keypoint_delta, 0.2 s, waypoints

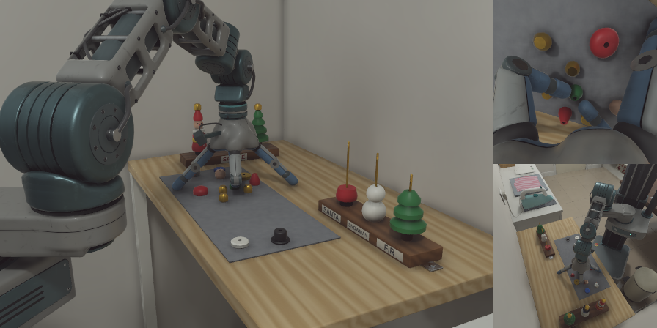R -31 370 1009, 0 100 0, -6 0 100, 22, tips 0 -20 127, 124 0 138, 0 20 127, -124 0 138. Camera 370, -1 30 95, 100 2 0

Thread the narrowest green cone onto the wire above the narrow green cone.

R500506500500501496500501505t500500500i500500500m500500500r501500500
